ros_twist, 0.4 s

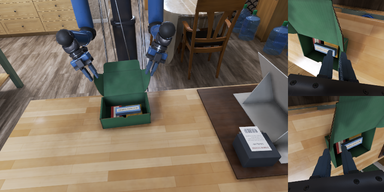R 419 -143 179, 21 42 -88, -12 91 40, 27. L 411 145 180, 23 -41 -88, 7 91 -41, 18. Base. Camera 1165 100 705, -74 1 -67, 5 100 -4

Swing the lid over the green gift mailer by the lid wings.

right_twist: {linear: {x: -0.107, y: -0.090, z: -0.065}, angular: {x: 0.52, y: -0.09, z: 0.48}}
right_gripper: {position: 0.001}
left_twist: {linear: {x: -0.112, y: 0.082, z: -0.066}, angular: {x: -0.51, y: -0.11, z: -0.48}}
left_gripper: {position: 0.000}
cmd_vel: {linear: {x: 0.000, y: 0.000}, angular: {z: 0.000}}
